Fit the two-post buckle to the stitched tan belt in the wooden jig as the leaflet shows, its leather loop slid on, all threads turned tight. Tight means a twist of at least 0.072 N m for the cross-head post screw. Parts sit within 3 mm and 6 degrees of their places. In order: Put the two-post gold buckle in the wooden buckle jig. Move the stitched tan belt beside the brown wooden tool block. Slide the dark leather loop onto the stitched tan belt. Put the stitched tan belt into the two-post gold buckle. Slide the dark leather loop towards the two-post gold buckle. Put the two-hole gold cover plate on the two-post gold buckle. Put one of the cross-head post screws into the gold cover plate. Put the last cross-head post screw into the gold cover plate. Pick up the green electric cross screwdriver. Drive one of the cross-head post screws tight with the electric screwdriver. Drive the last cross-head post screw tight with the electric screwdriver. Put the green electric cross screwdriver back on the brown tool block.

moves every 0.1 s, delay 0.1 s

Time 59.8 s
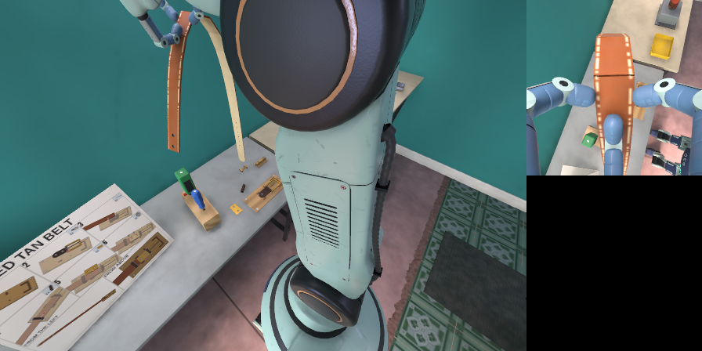C550 R464527372530575559559534427028t500473633i523514634m489505627e512507289 E453550

R535497480487515508500
R536497482487517510500
R534497485488518510500
R530498487488520511500
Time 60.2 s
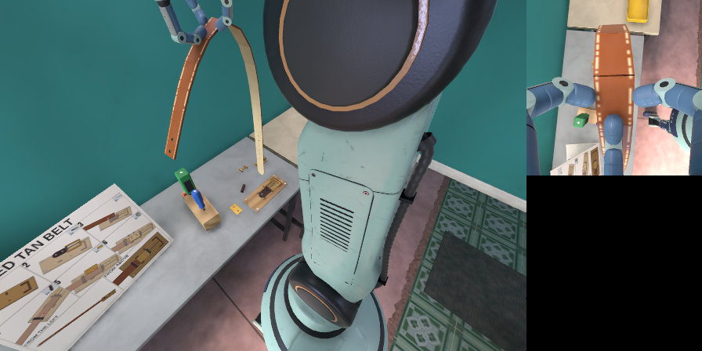C550 R480527363529589534531525408028t500473633i523514634m489505627e518506287 E453550

R527499488489520512500i492488493m500500501
R524500489491521512500
R521500490493522512500
R517499490494523512500
